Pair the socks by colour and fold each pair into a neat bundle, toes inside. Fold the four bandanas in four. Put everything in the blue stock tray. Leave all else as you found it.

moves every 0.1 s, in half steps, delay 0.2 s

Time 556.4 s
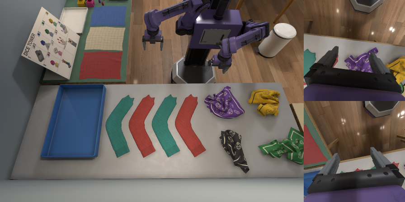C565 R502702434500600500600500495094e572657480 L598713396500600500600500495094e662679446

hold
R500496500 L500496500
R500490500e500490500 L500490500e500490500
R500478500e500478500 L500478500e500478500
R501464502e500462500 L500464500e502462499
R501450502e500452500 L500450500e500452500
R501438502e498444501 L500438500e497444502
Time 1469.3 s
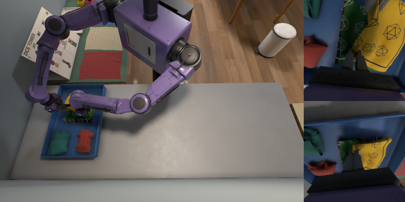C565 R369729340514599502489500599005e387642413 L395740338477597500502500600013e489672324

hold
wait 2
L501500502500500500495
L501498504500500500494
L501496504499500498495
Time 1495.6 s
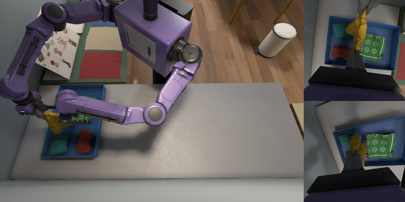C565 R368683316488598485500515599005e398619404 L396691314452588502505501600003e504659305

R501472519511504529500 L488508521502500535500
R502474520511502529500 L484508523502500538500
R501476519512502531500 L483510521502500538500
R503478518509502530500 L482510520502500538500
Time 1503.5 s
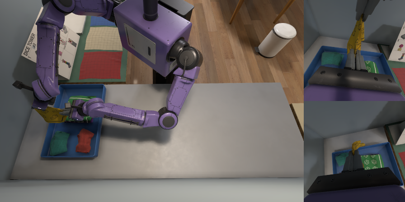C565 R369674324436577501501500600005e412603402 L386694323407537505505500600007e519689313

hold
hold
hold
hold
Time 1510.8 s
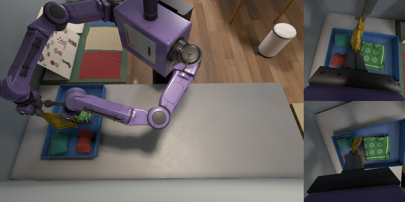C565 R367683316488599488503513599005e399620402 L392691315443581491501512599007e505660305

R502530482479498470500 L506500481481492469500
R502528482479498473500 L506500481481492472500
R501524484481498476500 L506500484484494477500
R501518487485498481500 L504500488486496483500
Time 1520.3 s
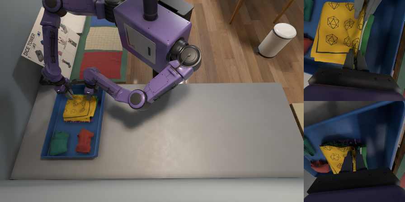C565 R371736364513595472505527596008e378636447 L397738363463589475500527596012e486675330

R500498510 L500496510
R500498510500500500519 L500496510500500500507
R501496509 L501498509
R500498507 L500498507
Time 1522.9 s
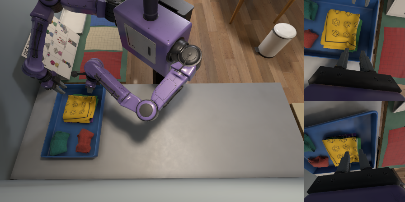C565 R368714365520598495502505600028e380626441 L409710366459591497504505600035e497668314

hold
hold
R502492499501500502508 L512496496502500503506
R503482501501500502518 L523490491503500508515
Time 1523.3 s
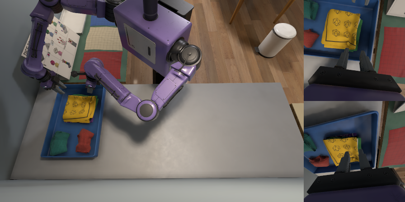C565 R368714365521598494502506600028e380627441 L409710366459591497504505600035e496668314

R503468501 L539486483504502512500
R504456502502500503512 L552484476504502517509
R504448502 L561486472506502520500
R504444502502500503509 L564488470508502521509
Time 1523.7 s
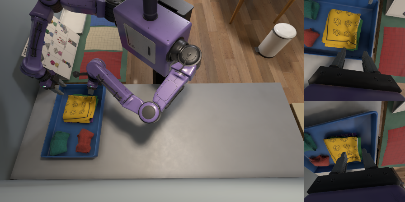C565 R368711365520598495502505600058e381624442 L413708364455589498504504600059e503669310

R504446502502500503500 L565490467506502523500
R507448503502500503508 L564494466504500524507
R507452503 L564500466504500524500
R507454503501500502507 L563504464503500525507e618526484
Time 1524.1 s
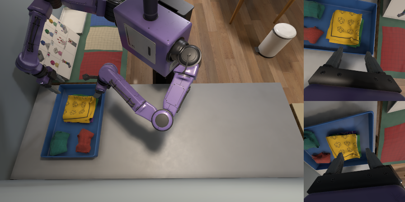C565 R369702365518598496502504600075e382620444 L423706359445583502505501600075e519673303

R507456503499500503500 L560508463502500523500e621524492
R507458503499500503506 L559514462502500523506
R507458500499500503500 L556524461502500523500
R508462502499500503504 L555530460500500524504
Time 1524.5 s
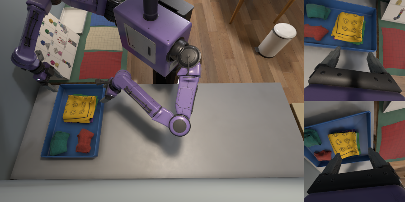C565 R370694366517599496502504600088e383617446 L433707353434575503505500600088e539677301

R508464502499500503500 L553536461500500524500
R508468502499500503500 L549536461500500522500
R506474501 L540534470501500519500
R506482501498500501500e501500509 L530528477500500514500
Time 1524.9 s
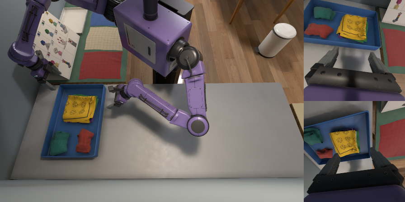C565 R371688366515599495502504600092e384614448 L442711346424565504505500600092e559677303

R503490501 L519518485
L509510492
hold
hold
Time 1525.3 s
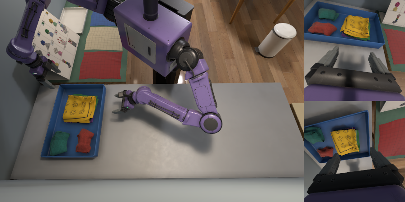C565 R372685366514599495502505600092e385614449 L447716343419559504505500600092e567676305

hold
hold
hold
hold
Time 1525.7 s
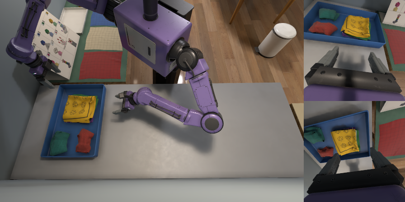C565 R372685366514599495502505600092e385614449 L447716342419559504505500600092e567676305

hold
hold
hold
hold
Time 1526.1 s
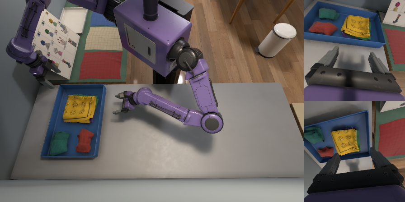C565 R372685366514599495502505600092e385614449 L447716342419559504505500600092e567676305

done
